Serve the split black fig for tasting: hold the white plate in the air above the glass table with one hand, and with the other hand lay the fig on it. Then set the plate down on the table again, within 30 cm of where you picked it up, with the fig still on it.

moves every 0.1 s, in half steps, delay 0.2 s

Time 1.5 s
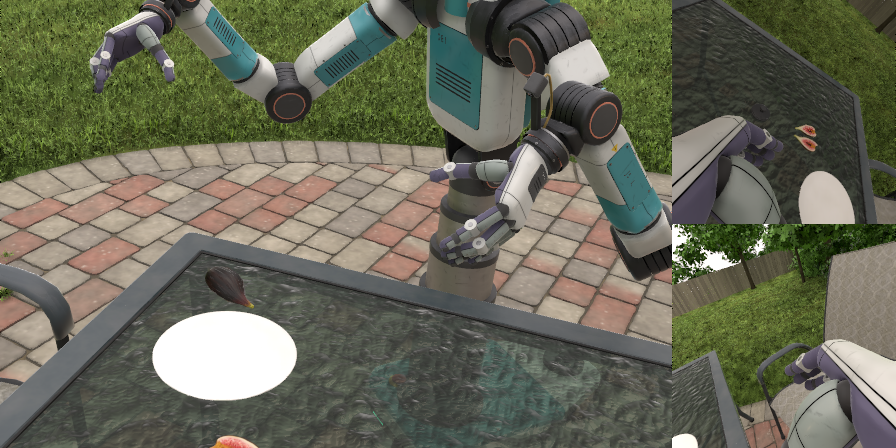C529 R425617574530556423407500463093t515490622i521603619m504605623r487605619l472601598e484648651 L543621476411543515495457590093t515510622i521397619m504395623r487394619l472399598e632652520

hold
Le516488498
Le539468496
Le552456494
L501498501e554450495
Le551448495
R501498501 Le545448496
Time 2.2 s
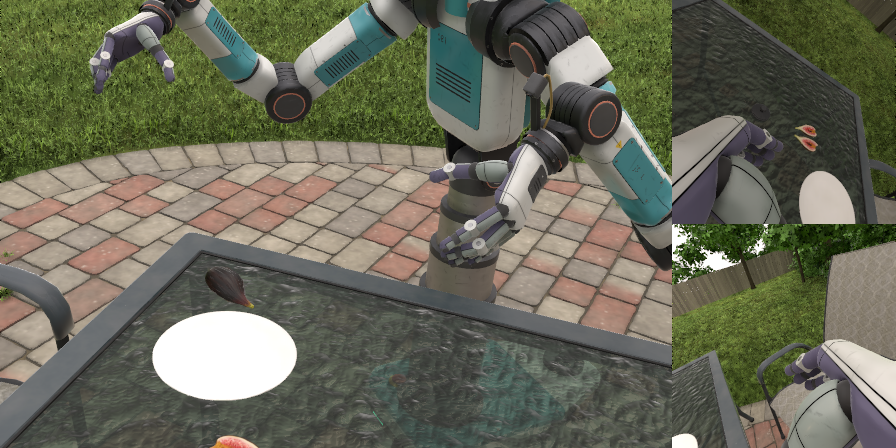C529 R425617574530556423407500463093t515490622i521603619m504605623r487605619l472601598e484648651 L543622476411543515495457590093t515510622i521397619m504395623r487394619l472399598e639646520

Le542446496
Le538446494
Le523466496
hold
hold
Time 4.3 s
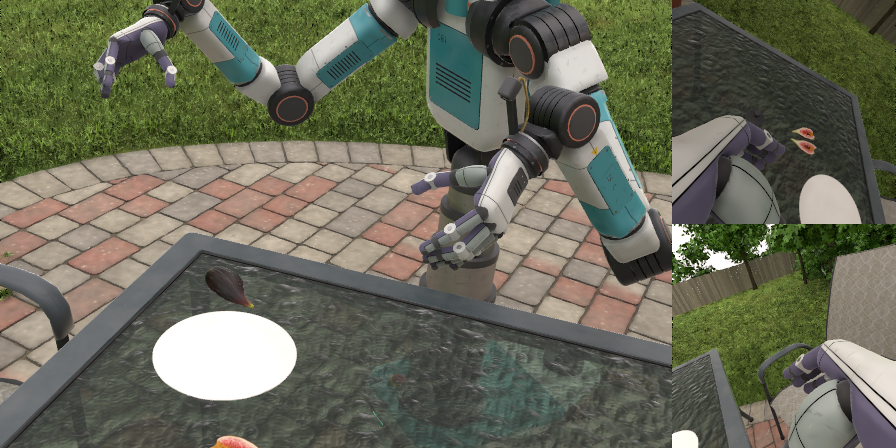C529 R428619571530558424408497461085t515498622i521597621m504598623r488598620l472596601e486650651 L535625475414550514495466594085t515502622i521403621m504402623r488402620l472404601e627653517

R538528456505492513500t500503500i500495501m500497500r500496500l500497501 L439530503468508481500t500491500i500510501m500511500r500511500l500509503
R540530458506492511500 L444530510471508481500t500493500i500511500m500511500r500510500
R538530459506492511500t500502500i500497500 L451530517471508481500t500495500i500511500m500511500r500510500l500506502
R538532459506492511500m500499500 L458530524470508483500t500495500i500510500m500511500r500511500l500508501
R540532458506492511500t500498500i500501500r500501500l500503499 L461530530470510483500t500494500i500510500m500510500r500511500l500510501e478488477
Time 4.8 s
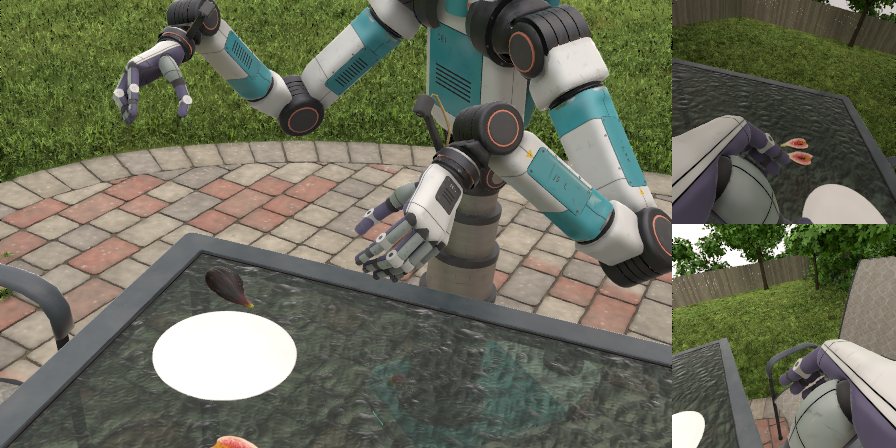C529 R437628561529565430411490455067t515506622i521588623m504588623r488588620l472588604e491654648 L518634474426567503499494600054t515488622i521417623m504420623r488419620l472417606e621647506

R540530458506492514500t500500499i500501500r500500499l500501500 L464530532471510481500t500493500i500511500m500505500r500506500l500510501e474490478
R540530458506492514500t500501500 L467532535471508481500t500492500i500509500m500506500r500506500l500509501
R540530458506492511500i500499500r500499500 L469532539471508481500t500492500i500505500r500504500l501507500
R540530458506492511500l500499500e507504496 L469532539471510481500t500491500i500503500l501502500
R538530456506492511500e499498504 L469532536471510481500t500495500
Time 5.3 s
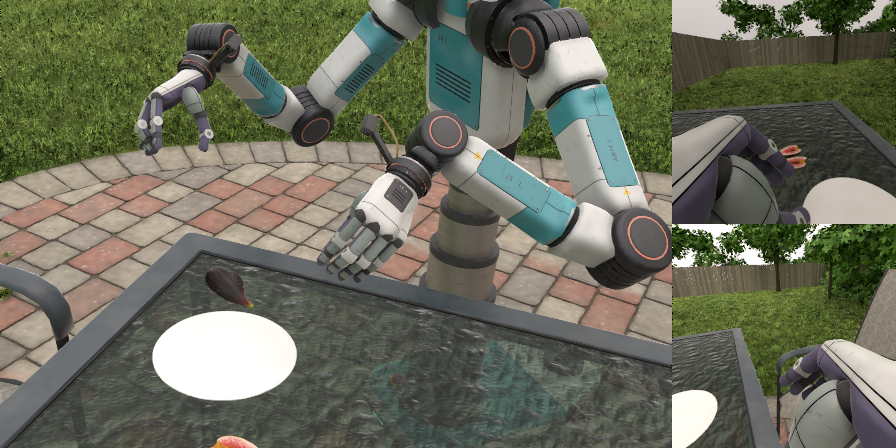C529 R448637549526572436417483447065t515507622i521588623m504587623r488588619l472589604e496658644 L507643481439579487509522597030t515478622i521434623m504433623r488433620l472431608e614645500

R538530459506492511500e503502497 L470534538471510481500m500501500l500501500
R538532459506492511500l500498501 L470534538470508480500t500495498i500503499m500502499
R538532459506492511500e503502491 L470534538471508481500t500497500i500501500m500501500l500501500
R535534459506492511500l500499500e494496500 L470532538471510481500
R529538467503494508500l500501500e503500497 L467534538471510481500i500499500m500499500
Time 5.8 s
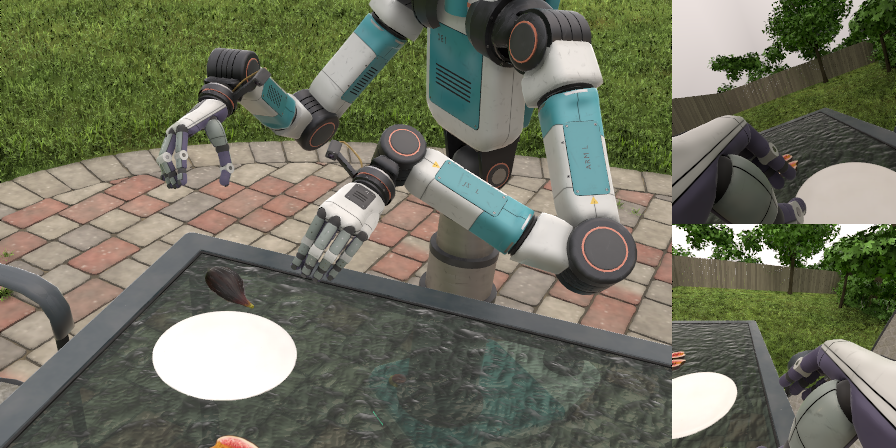C529 R459646537522579442423477440064t515508622i521587623m504587623r488587619l472588604e498659642 L499653491453583468523546586017t515470622i521438623m504437623r488436620l473434608e602650502

R520542472502496504500 L469538536471508481500i500499500
R515544478500498503500e508508500 L471548531474508484500
R509544484e497500509 L474560522478508485500
R504540490e497498509 L482560511485506489500
R503530491500500500500 L493552502
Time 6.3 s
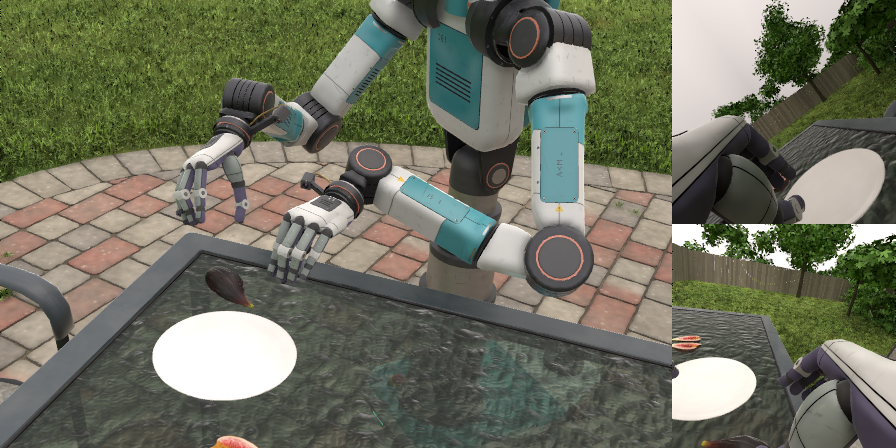C529 R466657529519582446428474435064t515508622i521587623m504587623r488587619l472588605e499660641 L491663500465579449539562568016t515468622i521437623m504437623r488436620l473434608e592656507

R504520496 L501534499
L501514499500500500500
hold
R500498500
hold
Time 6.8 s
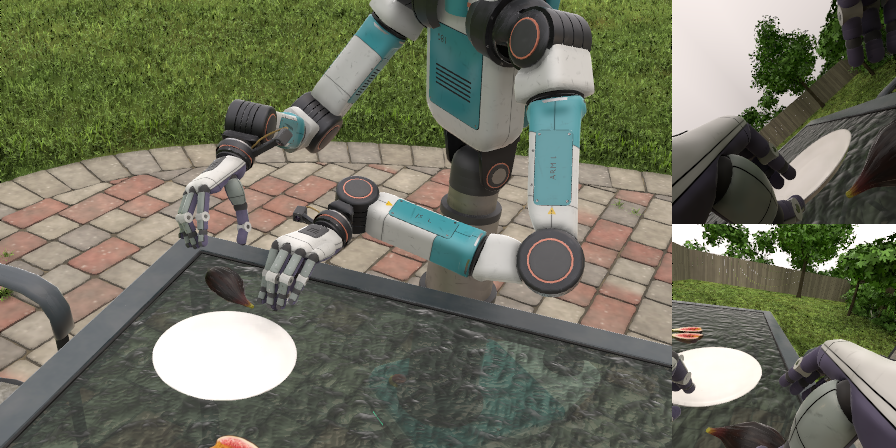C529 R466665527519582446428474435064t515508622i521587623m504587623r488587619l472588605e499660643 L488675501467577445544564563016t515468622i521437623m504437623r488436620l473434608e592658510

hold
hold
L500496500
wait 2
R505520491 L503514491500504500500
R511542485501500501500 L501528482500508500500
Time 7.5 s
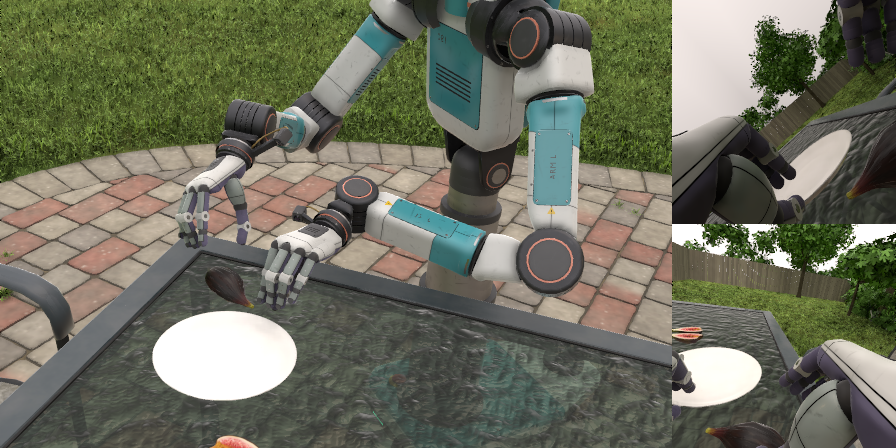C529 R466664527519582446428474436064t515508622i521587623m504587623r488587619l472588605e499660642 L488675501467577445544564563016t515468622i521437623m504437623r488436620l473434608e592658510

R512550484e504504498 L499530477500506503500e512488484
R508544486e492496503 L495520479500504503500
R502540489 L489510482
R504534490 L490504485
R504520496 L493500490
